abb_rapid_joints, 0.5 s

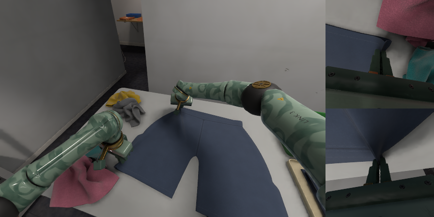R joints 95 25 -109 58 -132 64 -127, 722 -276 27, 45 -21 -87, 40 92 -1, 5. L joints 62 19 -61 102 105 -137 80, 468 72 37, 0 0 -100, 62 78 0, 2. Torso joints 236. Base. Head -15 42. Camera 192 -22 527, 72 -19 -67, -26 -97 0
T_ROB_R: MoveAbsJ [94.7,25.4,-108.6,57.6,-132.0,64.2,-126.7], vmax, fine, tool0;
T_ROB_R: g_MoveTo 4.9;
T_ROB_L: MoveAbsJ [61.7,19.2,-61.2,101.6,105.2,-136.8,79.7], vmax, fine, tool0;
T_ROB_L: g_MoveTo 2.4;
Set_torso [236.3];
Set_base [0.0,0.0,0.0];
Set_head [-15.1,41.9];

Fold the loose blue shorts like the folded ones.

T_ROB_R: MoveAbsJ [97.2,27.3,-109.1,61.5,-132.6,66.0,-126.1], vmax, fine, tool0;
T_ROB_R: g_MoveTo 2.5;
T_ROB_L: MoveAbsJ [71.1,18.9,-65.6,105.3,117.3,-139.8,90.6], vmax, fine, tool0;
T_ROB_L: g_MoveTo 1.7;
Set_base [0.1,0.1,0.0];
